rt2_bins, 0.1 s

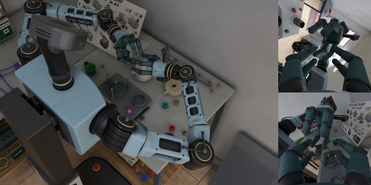R 393 -17 295, -21 95 -21, 89 11 -44, 60, tips 19 -38 131, 19 38 131, -19 38 131, -19 -37 131. L 383 3 321, -20 -96 -19, 44 -27 86, 41, tips 19 28 131, 19 -28 131, -19 -28 131, -19 29 131. Base. Camera -216 -598 1230, 43 41 -81, 69 -72 0

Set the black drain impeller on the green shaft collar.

0 129 123 129 128 128 128 115 128 127 128 128 129 128 128 128 128 128 127 128 129 134 129 128 128 128 132 128 136 128 128 120 128 128 120 128 128 135 128 128 128 128
